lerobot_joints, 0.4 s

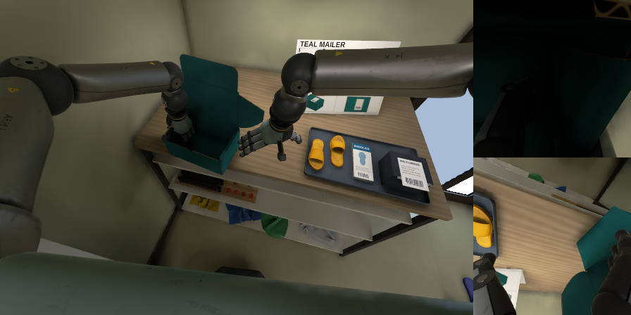R joints 101 22 -108 104 -69 -7 67, 553 -59 963, 25 5 -97, -24 97 -1, 126, tips 0 -97 130, 23 96 133, 0 96 132, -23 96 133. L joints 90 30 -115 71 -67 -5 22, 648 292 856, 14 17 -98, 34 92 21, 4, tips 0 14 144, 23 -9 143, 0 -8 143, -23 -7 143. Torso joints 766. Base. Head 6 54. Camera 127 10 1482, 58 6 -82, 10 -99 0
{"right_j1.pos": 101.5, "right_j2.pos": 22.4, "right_j3.pos": -108.0, "right_j4.pos": 104.2, "right_j5.pos": -68.9, "right_j6.pos": -7.1, "right_j7.pos": 67.1, "right_grip.pos": 100, "right_thumb_x.pos": 0.0, "right_thumb_y.pos": -97.0, "right_thumb_z.pos": 129.9, "right_index_x.pos": 23.0, "right_index_y.pos": 96.3, "right_index_z.pos": 132.8, "right_middle_x.pos": 0.0, "right_middle_y.pos": 96.2, "right_middle_z.pos": 132.5, "right_ring_x.pos": -23.0, "right_ring_y.pos": 96.4, "right_ring_z.pos": 132.6, "left_j1.pos": 90.4, "left_j2.pos": 29.8, "left_j3.pos": -115.1, "left_j4.pos": 71.2, "left_j5.pos": -67.0, "left_j6.pos": -4.7, "left_j7.pos": 22.0, "left_grip.pos": 3, "left_thumb_x.pos": 0.0, "left_thumb_y.pos": 13.7, "left_thumb_z.pos": 144.2, "left_index_x.pos": 23.0, "left_index_y.pos": -9.1, "left_index_z.pos": 143.5, "left_middle_x.pos": 0.0, "left_middle_y.pos": -7.9, "left_middle_z.pos": 143.4, "left_ring_x.pos": -23.0, "left_ring_y.pos": -7.0, "left_ring_z.pos": 143.1, "t1.pos": 765.9, "forward.pos": 0.0, "left.pos": 0.0, "turn_left.pos": 0.0, "pan.pos": 5.8, "tilt.pos": 54.5}

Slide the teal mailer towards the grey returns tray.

{"right_j1.pos": 104.4, "right_j2.pos": 35.0, "right_j3.pos": -112.2, "right_j4.pos": 101.3, "right_j5.pos": -65.5, "right_j6.pos": 0.7, "right_j7.pos": 37.5, "right_grip.pos": 100, "right_thumb_x.pos": 0.0, "right_thumb_y.pos": -98.2, "right_thumb_z.pos": 129.2, "right_index_x.pos": 23.0, "right_index_y.pos": 96.7, "right_index_z.pos": 132.5, "right_middle_x.pos": 0.0, "right_middle_y.pos": 96.5, "right_middle_z.pos": 132.5, "right_ring_x.pos": -23.0, "right_ring_y.pos": 96.7, "right_ring_z.pos": 132.6, "left_j1.pos": 89.5, "left_j2.pos": 27.7, "left_j3.pos": -114.2, "left_j4.pos": 69.5, "left_j5.pos": -67.9, "left_j6.pos": -3.9, "left_j7.pos": 24.0, "left_grip.pos": 0, "left_thumb_x.pos": 0.0, "left_thumb_y.pos": -4.5, "left_thumb_z.pos": 135.2, "left_index_x.pos": 23.0, "left_index_y.pos": -1.1, "left_index_z.pos": 140.5, "left_middle_x.pos": 0.0, "left_middle_y.pos": 1.0, "left_middle_z.pos": 139.6, "left_ring_x.pos": -23.0, "left_ring_y.pos": 0.1, "left_ring_z.pos": 140.4, "t1.pos": 765.1, "forward.pos": 0.0, "left.pos": 0.1, "turn_left.pos": 0.0, "pan.pos": 5.6, "tilt.pos": 54.4}
